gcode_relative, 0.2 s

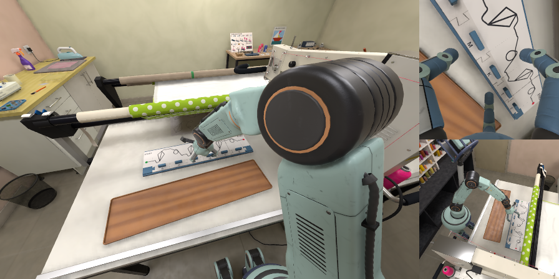R 516 116 88, 42 1 -91, 51 -83 23, 100, tips 0 -58 146, 50 29 146, -50 29 146. Base. Head -14 44. Camera 54 190 630, 70 -17 -70, -24 -97 0

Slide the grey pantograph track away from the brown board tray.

G91 G1 X0.8 Y5.1 Z-8.6 A0.4 B-0.2 C-0.6 S100.1
